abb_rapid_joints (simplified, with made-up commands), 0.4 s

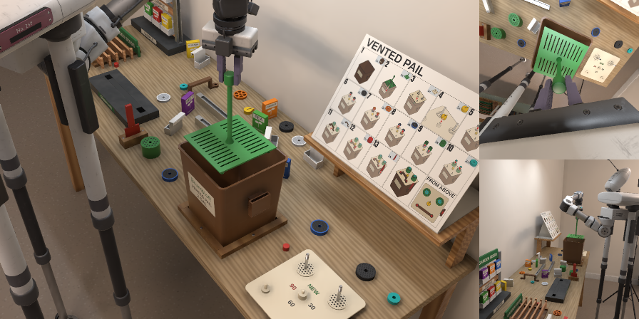R joints 20 116 69 102 60 102 40, 323 -425 456, -1 0 -100, 15 -99 0, 25. Torso joints 677. Base. Camera -590 -943 1117, 67 36 -65, 48 -88 1
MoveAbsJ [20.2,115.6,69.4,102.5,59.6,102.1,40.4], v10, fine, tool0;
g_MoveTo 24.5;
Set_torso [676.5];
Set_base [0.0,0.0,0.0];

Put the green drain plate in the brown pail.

MoveAbsJ [19.1,113.2,71.7,104.9,62.3,99.9,41.0], v100, fine, tool0;
g_MoveTo 0.2;
